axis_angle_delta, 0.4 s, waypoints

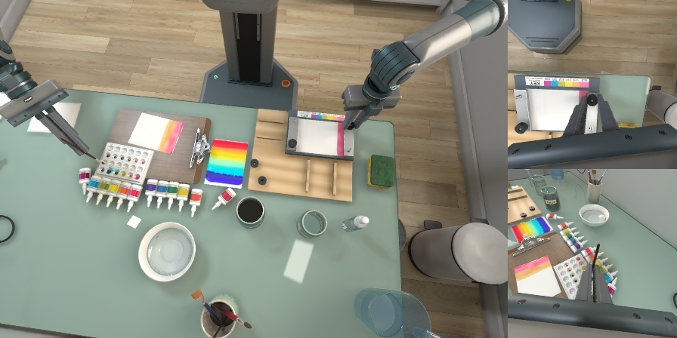R 653 -340 141, 48 48 -73, 71 -70 0, 5. L 448 387 55, 0 0 -100, -18 98 0, 24. Base. Camera 863 145 770, -31 -5 -95, -12 99 -1

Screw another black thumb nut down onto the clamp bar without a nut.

right position: 0.0 0.0 -0.1; rotation: -0.77 0.63 0.01 0.9; gripper: 0.0
left position: 0.0 -0.1 -0.3; rotation: 0.01 0.00 -1.00 63.8; gripper: 1.5
base: 0.0 0.0 0.0
